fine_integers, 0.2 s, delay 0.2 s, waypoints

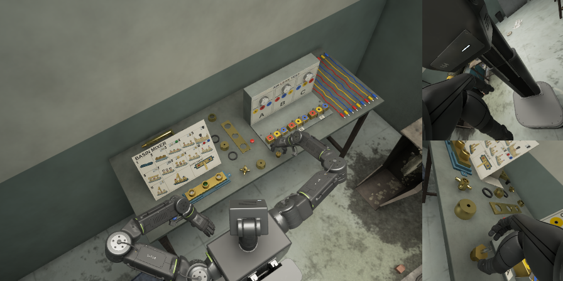R 453 -499 60, 0 0 -100, 81 58 0, 45, tips 13 10 105, 20 67 105, 5 68 105, -8 34 56, -18 33 50. L 263 99 220, 1 0 -100, 89 45 1, 78, tips 12 7 104, 18 -82 106, 4 -85 105, -10 -85 102, -24 -85 87. Base. Camera -189 192 1692, 48 -22 -85, -53 -85 -8
45303,-49934,6027,14342,27940,2,4462,1279,1041,10452,1999,6730,10514,489,6798,10505,-823,3383,5551,-1754,3310,5005,26265,9914,21975,16365,26714,53,7766,1228,681,10408,1765,-8160,10649,371,-8531,10518,-1025,-8542,10228,-2353,-8474,8749,0,0,0

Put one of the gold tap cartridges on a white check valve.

45293,-49977,3202,14293,27959,-31,3139,1283,1675,10452,2000,5923,10517,486,5969,10504,-832,3434,5510,-1816,3319,5009,26269,9909,21972,16421,26726,66,7759,1322,755,10388,1799,-8509,10529,370,-8513,10519,-1029,-8524,10231,-2350,-8502,8793,-87,1,0
